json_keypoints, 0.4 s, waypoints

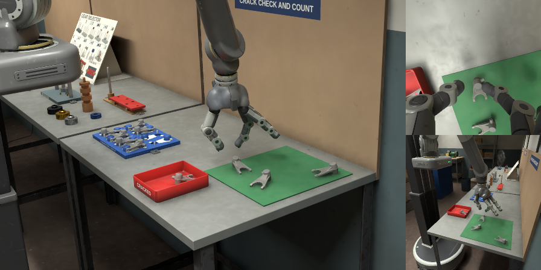R 548 -86 80, 7 10 -99, 96 -27 4, 31, tips 0 -28 176, 30 124 157, 0 26 178, -30 124 157. Base. Camera -252 -1370 652, 46 82 -34, 86 -50 -5
{"arm": {"points": [540.4, -97.9, 198.7, 523.7, -79.1, 78.6, 572.8, -92.6, 80.5], "thumb": [0.0, -28.5, 175.6], "index": [30.3, 124.4, 157.1], "middle": [0.0, 25.8, 178.3], "ring": [-30.3, 124.4, 156.9]}, "base": [0.0, 0.0, 0.000]}

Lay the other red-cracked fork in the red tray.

{"arm": {"points": [555.9, -130.7, 184.3, 536.5, -109.9, 65.0, 587.5, -113.0, 67.1], "thumb": [0.0, -28.4, 175.8], "index": [30.3, 124.0, 157.6], "middle": [0.0, 25.0, 178.2], "ring": [-30.3, 123.6, 157.5]}}
